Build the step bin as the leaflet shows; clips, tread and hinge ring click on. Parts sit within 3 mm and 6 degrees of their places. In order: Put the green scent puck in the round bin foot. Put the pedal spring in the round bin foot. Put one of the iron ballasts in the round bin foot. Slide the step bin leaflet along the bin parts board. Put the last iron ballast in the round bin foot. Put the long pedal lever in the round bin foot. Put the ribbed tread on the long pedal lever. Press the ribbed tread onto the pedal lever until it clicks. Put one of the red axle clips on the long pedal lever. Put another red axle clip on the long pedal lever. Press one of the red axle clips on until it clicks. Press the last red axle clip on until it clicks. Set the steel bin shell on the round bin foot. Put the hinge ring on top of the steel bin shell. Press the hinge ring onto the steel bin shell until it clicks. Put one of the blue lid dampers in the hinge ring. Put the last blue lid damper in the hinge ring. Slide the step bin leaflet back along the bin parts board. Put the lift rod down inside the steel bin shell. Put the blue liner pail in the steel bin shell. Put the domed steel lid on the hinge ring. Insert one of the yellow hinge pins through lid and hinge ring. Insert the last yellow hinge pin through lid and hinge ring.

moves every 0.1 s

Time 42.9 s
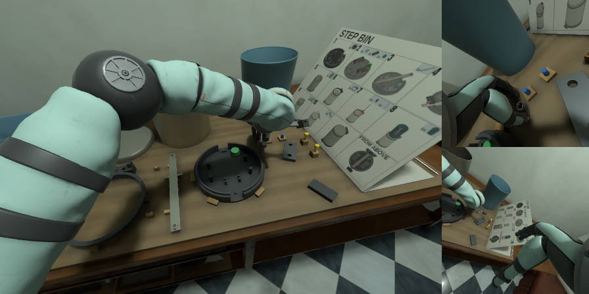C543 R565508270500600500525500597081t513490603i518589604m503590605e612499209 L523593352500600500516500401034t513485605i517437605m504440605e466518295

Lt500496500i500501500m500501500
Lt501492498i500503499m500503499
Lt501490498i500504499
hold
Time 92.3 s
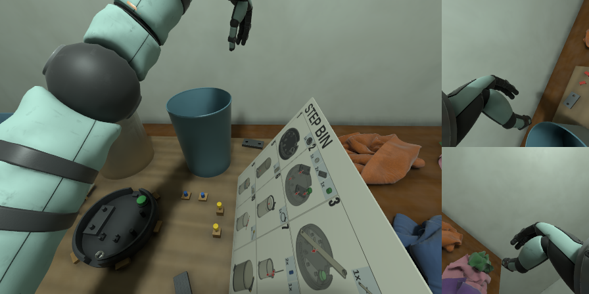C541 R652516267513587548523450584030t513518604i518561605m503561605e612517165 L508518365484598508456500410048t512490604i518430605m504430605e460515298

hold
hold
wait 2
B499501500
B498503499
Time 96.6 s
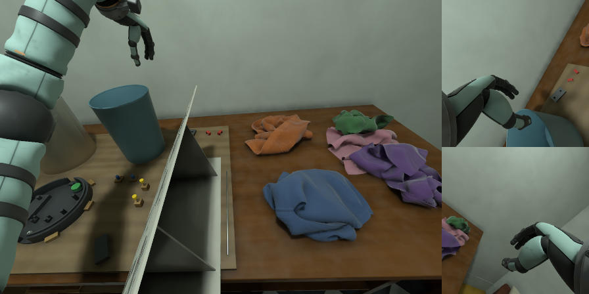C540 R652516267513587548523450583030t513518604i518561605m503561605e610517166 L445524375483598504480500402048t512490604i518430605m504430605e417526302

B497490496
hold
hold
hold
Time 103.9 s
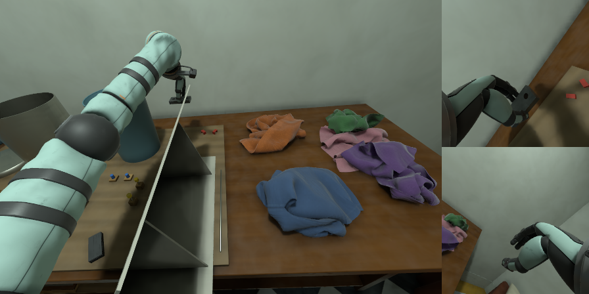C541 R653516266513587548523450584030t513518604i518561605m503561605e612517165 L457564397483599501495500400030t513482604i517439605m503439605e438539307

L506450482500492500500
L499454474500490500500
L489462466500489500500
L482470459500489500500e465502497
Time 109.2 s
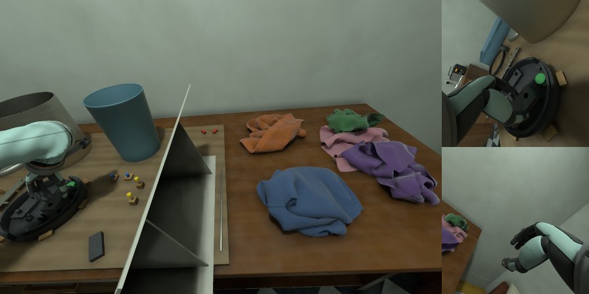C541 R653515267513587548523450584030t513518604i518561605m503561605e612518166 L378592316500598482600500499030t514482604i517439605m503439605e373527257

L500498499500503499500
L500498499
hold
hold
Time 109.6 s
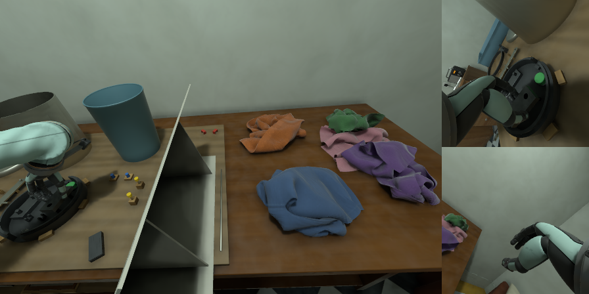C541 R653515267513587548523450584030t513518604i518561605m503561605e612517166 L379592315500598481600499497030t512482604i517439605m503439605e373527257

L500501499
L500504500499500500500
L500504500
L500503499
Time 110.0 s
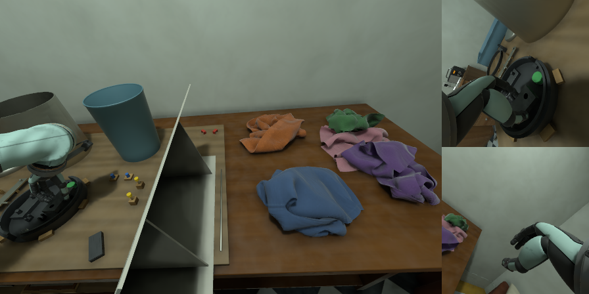C541 R653516267513587548523450584030t513518604i518561605m503561605e612517166 L379594316500598481600499497030t512482604i517439605m503439605e373527258

L500502498
hold
hold
hold
L500501499
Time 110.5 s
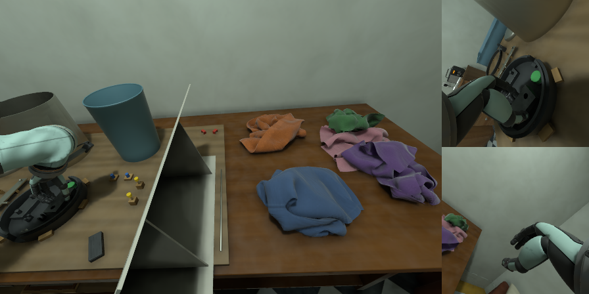C541 R653515267513587548523450584030t513518604i518561605m503561605e612517165 L379595315500598481600499497030t512482604i517439605m503439605e373528258

L500505499
L500507499
L500506499
hold
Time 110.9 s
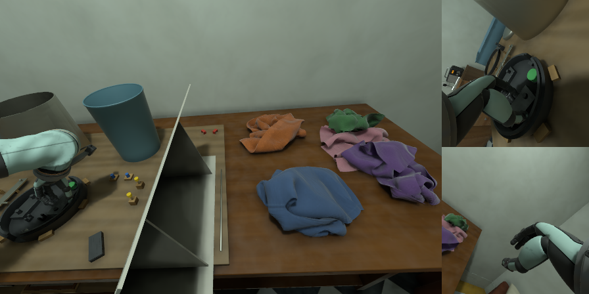C541 R653515267513587548523450584030t513518604i518561605m503561605e612517166 L379598316500598480600499497030t512482604i517439605m503439605e373529259

hold
hold
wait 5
L500499499t500483496i500511498m500506499
Lt501500500i500501500m500501500
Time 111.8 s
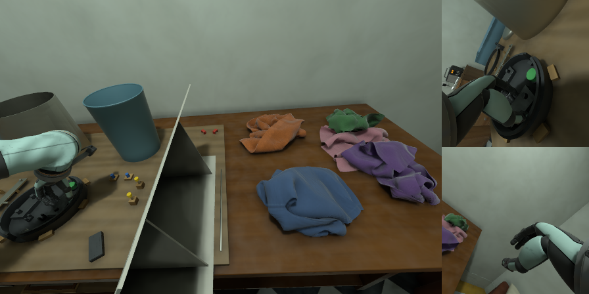C541 R653516267513587548523450584030t513518604i518561605m503561605e612518166 L379598316500598481600499497030t512482604i517439605m503439605e373529259

Lt500501500i500499500m500499500
Lt500501500i500499500m500498500
Lt500502500i500498500m500497500
Li500497500m500497500
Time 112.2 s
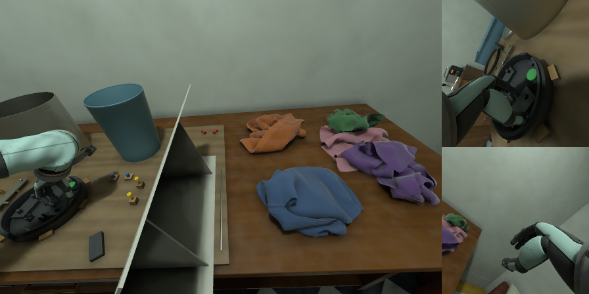C541 R653516267513587548523450584030t513518604i518561605m503561605e613518166 L379598316501598481600499497034t512484605i517437605m503437606e373529259

Lt500507500i500495500m500496500
Li500497500m500498500
hold
Lt501507500i501500500
hold
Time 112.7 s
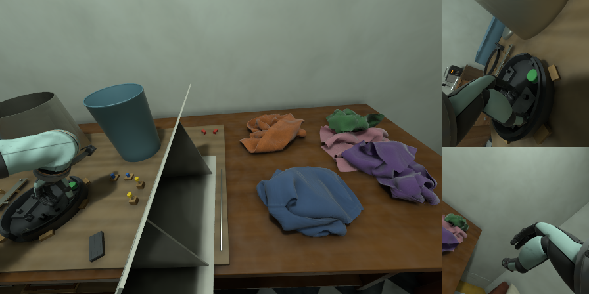C541 R653515267513587548523450584030t513518604i518561605m503561605e613518166 L379598316501598481600499497039t512485605i517434605m503434606e373529259

Lt501507499
hold
Lt501508499
hold
Lt501508500
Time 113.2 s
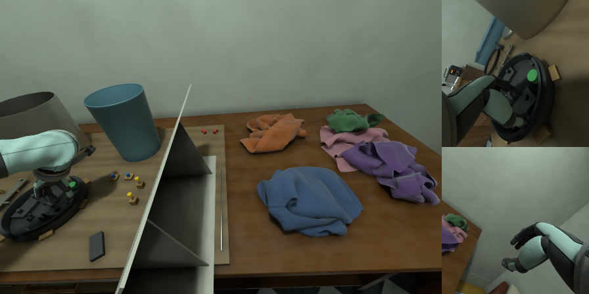C541 R653515267513587548523450584030t513518604i518561605m503561605e613518166 L378598316501598481600499497039t512486604i518434605m503434606e373529259

Lt501508500
Lt501509500
hold
L503495500
L503488500
L503484499
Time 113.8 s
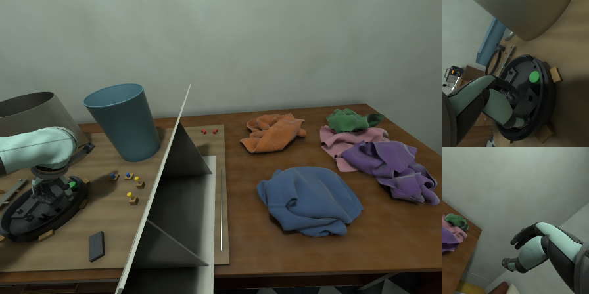C541 R653515267513587548523450584030t513518604i518561605m503561605e613518166 L379595316500598481600499497042t513488604i518434605m503434606e373528259

L502484498t501508500
L501488499
Lt500500501
L499498499t500494501
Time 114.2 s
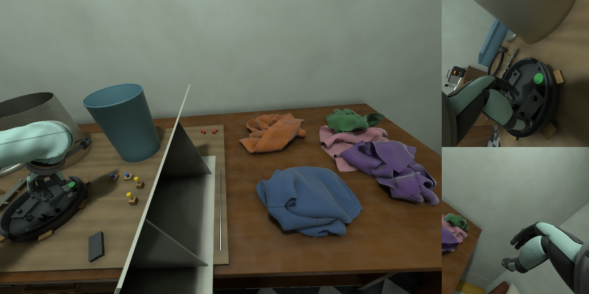C541 R653516267513587548523450584030t513518604i518561605m503561605e612518166 L379592316500598481600499497048t513495604i518434605m503434606e373527258

hold
Lt499495500
L500497499
L500493499
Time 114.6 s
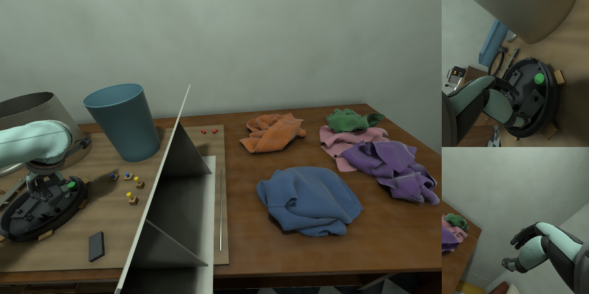C541 R653516267513587548523450584030t513518604i518561605m503561605e612518166 L379591316500598481600499497042t513488605i518434605m503434606e373527257

L499492499t500499500
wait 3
Li500499500m501501499
Lt500505501i499493501m501509496
Lt500513501i497485501m501522483
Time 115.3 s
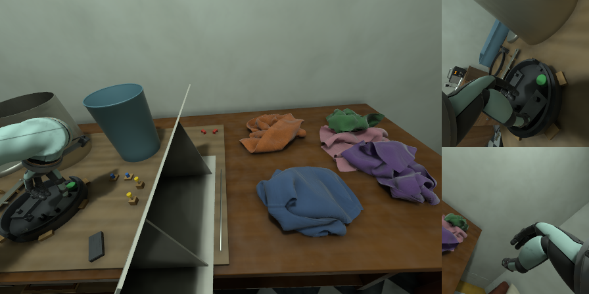C541 R653516267513587548523450584030t513518604i518561605m503561605e612518166 L379590316500598481600499497042t513489605i518432606m504436604e373527257

Lt500519499i495481499m501527467
Lt500518497i496485497m501520463
hold
Lm501501489
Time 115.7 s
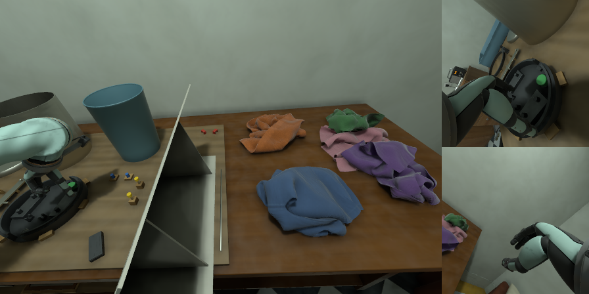C541 R653516267513587548523450584030t513518604i518561605m503561605e612518166 L379590316500598481600499497055t512507604i514414605m505463570e373527257

Lm500500496
Lt500501500m500500498
hold
L498497499501500500500t500493501i499503500
L488490498502499501500t500489498i499508496
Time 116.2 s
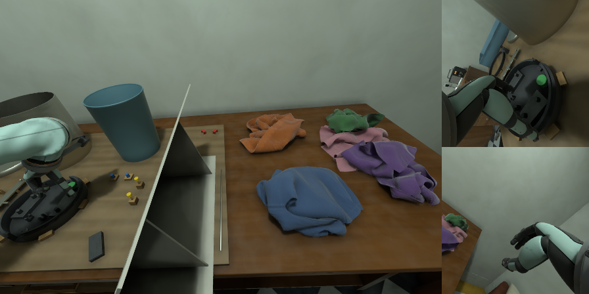C541 R653516267513587548523450584030t513518604i518561605m503561605e612517166 L378590316500598481600499497057t512510603i513416605m505463562e373527257

L475484496504498501500t500485493i499511491
L463490493505498501500t500486487i500508489e495495479
L453498492505498501500t500490489i500507489
L449502492505498501500t500494499i501505499m500500499
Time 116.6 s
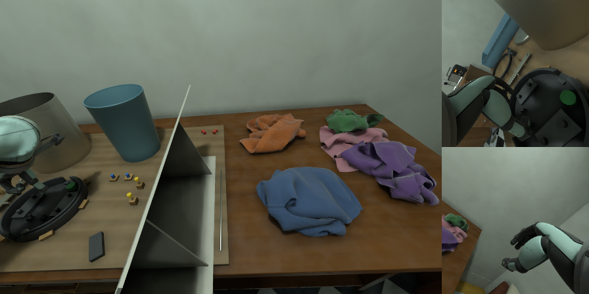C541 R653516267513587548523450583030t513518604i518561605m503561605e612518166 L363586314499599487600501500033t513492593i512428595m505463562e371524248

L449503492504498502500t500501499i500500498m501500500
L449503493505498502500t500499499i501500500
L450503493505498502500t500490496i501509497m500500499
L452503492505498502500t500501499i500500498m499500500
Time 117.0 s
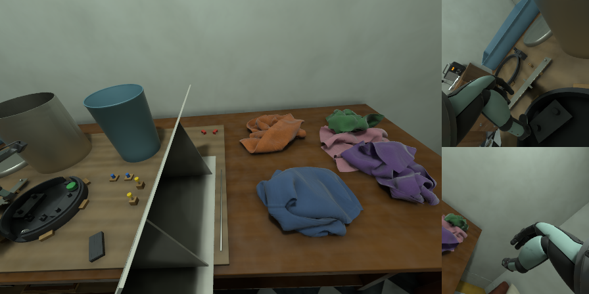C541 R653516267513587548523450584030t513518604i518561605m503561605e613518166 L340588311498600494600502503028t513489592i513432594m506463562e370523243

L456504492505498501500t500499499i500501499
L469507494504498501500t500502499i499498498m500500501
L482509497t500502499i500499499
L492506499501500501500i500499499
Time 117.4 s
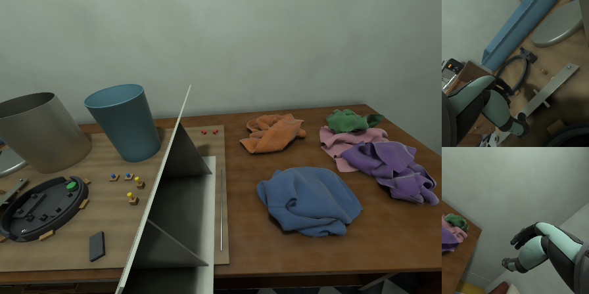C541 R653516267513587548523450584030t513518604i518561605m503561605e613518166 L326592310497600499600503506027t513488591i513433592m505463562e370523243

L498501499501500501500
hold
hold
L502507500t500499500i500503500
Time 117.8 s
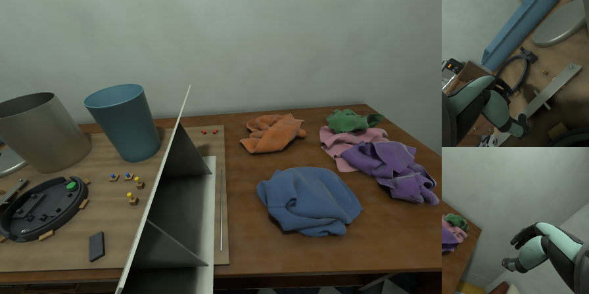C541 R653516267513587548523450584030t513518604i518561605m503561605e613518166 L325592310496600500600504506030t513490591i513432592m505463563e370523243

L502515501501499500500t500496500i500505500
L501516501i501505500
L501515500t501494500i501504500
L501513499
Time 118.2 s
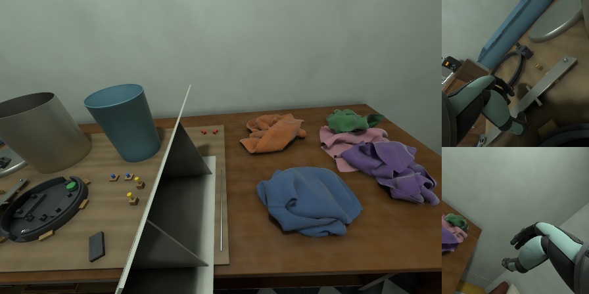C541 R653516267513587548523450584030t513518604i518561605m503561605e613518166 L326600310496600500600504507023t513486591i514437592m505463563e370525246

L500510499t500497499i500504499m500500499
L500505499t500501500i500501500m500501500
Lt500501499i500503499m500500499
Lt501493498i502509497m500500498
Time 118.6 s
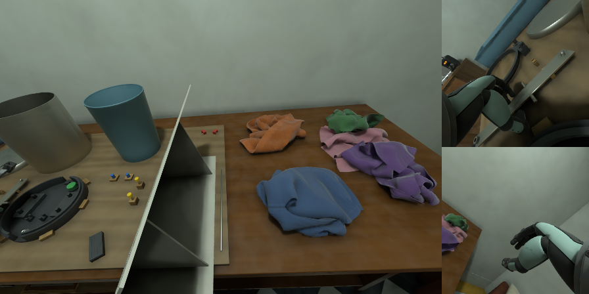C541 R653516267513587548523450584030t513518604i518561605m503561605e613518166 L326603310496600500600504507020t513484591i514439591m505464562e370525247

Lt500499500i500499500m500499500
Lt500499500i500501501m500500501
Lt500498501
Li500499501
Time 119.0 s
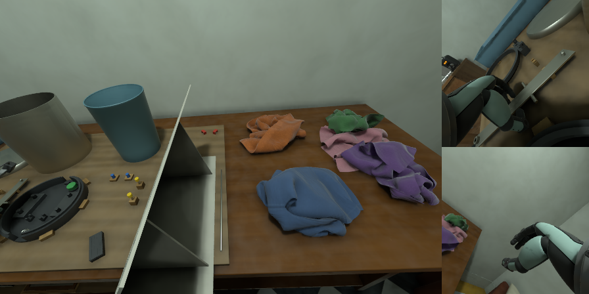C541 R653516267513587548523450584030t513518604i518561605m503561605e613518166 L326603310496600500600504507016t513482590i514442591m505463562e370525247

Lt501496500i500499500
Lt501496500
Lt501496500
hold
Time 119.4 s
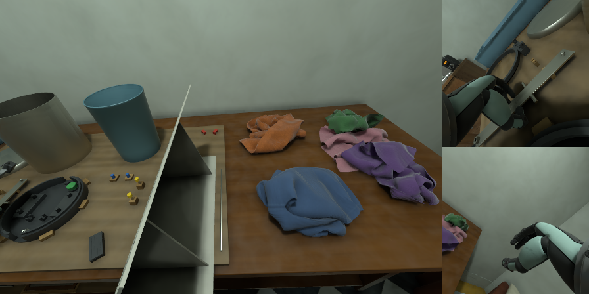C541 R653516267513587548523450584030t513518604i518561605m503561605e613518166 L326603310496600500600504507012t514477591i514441591m505463562e370525247

Lt500501500i500501500
Lt500499498i500505498m500500498
Lt500494497i501509497m500500497
Lt501491496i502511496
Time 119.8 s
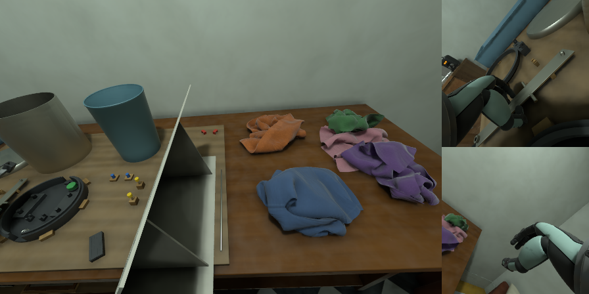C541 R653516267513587548523450584030t513518604i518561605m503561605e613518166 L326603310496600500600504507009t514475589i515444590m505463561e370525247

Lm500500497
Lt501491497m500500497
Li501509497
Lm500500497
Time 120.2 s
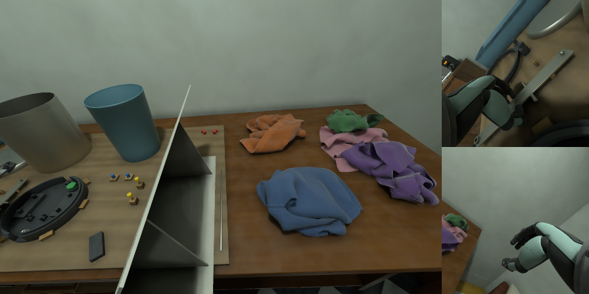C541 R653516267513587548523450584030t513518604i518561605m503561605e613518166 L326603310496600500600504507007t515474590i515445591m505463557e370525247

Lt501491496
hold
L500498499i502510495m500500498
L500493499
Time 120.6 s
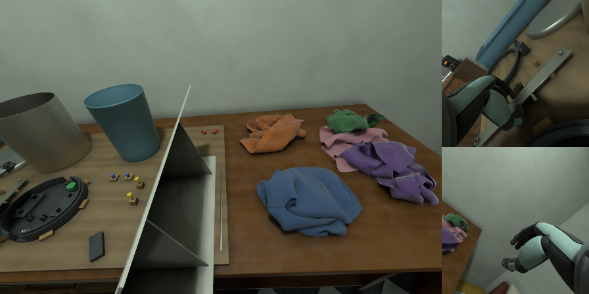C541 R653516267513587548523450584030t513518604i518561605m503561605e613518166 L326603310496600500600504507007t515474590i514445591m505463555e370525247

L500486499
L500482499m500499499
L500480499500501500500e499500493
L501476499500504500500e498499489
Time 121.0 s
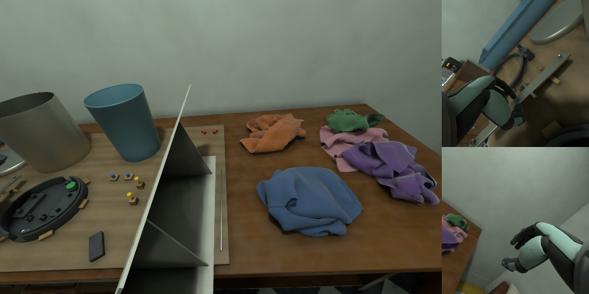C541 R653516267513587548523450584030t513518604i518561605m503561605e613517166 L326595310496600500600504506007t516473589i515445592m505463553e370524244

L502472500500509500500e499496485
L505465500500514500500e500494481
L510460502500517500500e501495479
L517460504500518500500t500493498m500500499e501496480
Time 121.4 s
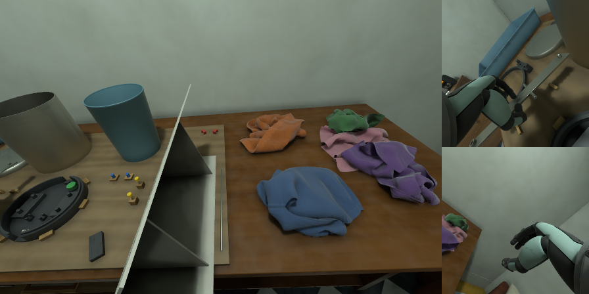C541 R653515267513587548523450584030t513518604i518561605m503561605e613517166 L330580311496600501599504484007t516473589i515445592m505462553e370522236

L523463505500519500500e500497483
L527465507500519500500e500499486
L528466508500519500500
L528467510500519499500
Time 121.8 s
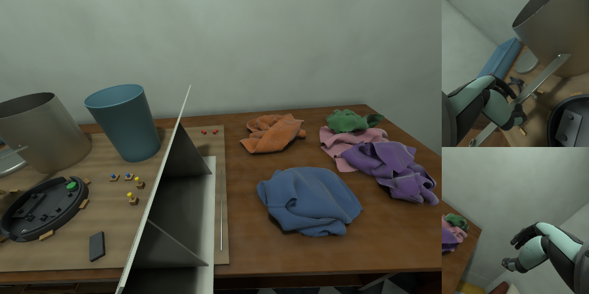C541 R653516267513587548523450584030t513518604i518561605m503561605e613518166 L341565315496600502589504455007t516473589i515445592m505462552e370521229

L527467512500519499500
L526467514500519499500
L524466515500519500500
L523466515500519500500
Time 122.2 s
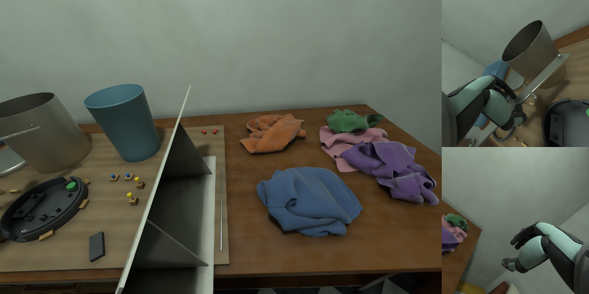C541 R653516267513587548523450584030t513518604i518561605m503561605e613518166 L352551321497600502573504431007t516473589i515445592m505462552e370521230

L523466514500518499500e498505515
L525468510500518499500
L528470505500519500500
L531472500500519500500
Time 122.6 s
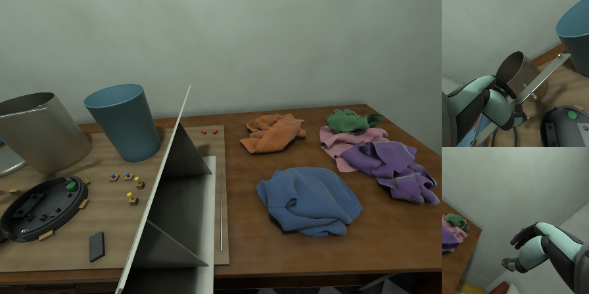C541 R653516267513587548523450584030t513518604i518561605m503561605e613518166 L365538325498600502550503413007t516473589i515445592m505462552e370522235

L533474497501519500500
L535475493500519499500
L537476490500519499500
L538477489500519499500e500502508
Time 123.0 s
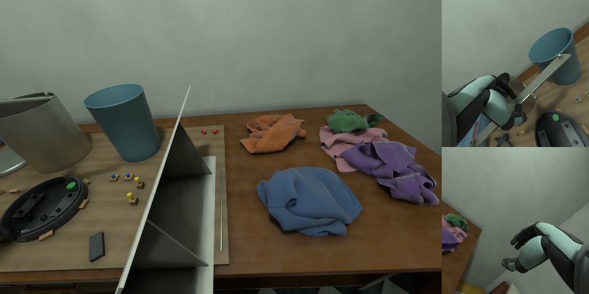C541 R653516267513587548523450584030t513518604i518561605m503561605e613518166 L380527322499600503523503403007t516473589i515445592m505462552e370522236

L538478488500518500500e500502511
L536479488500517500500t499493498i502511494e501500512
L534480488499517499500
L527484490499513499500
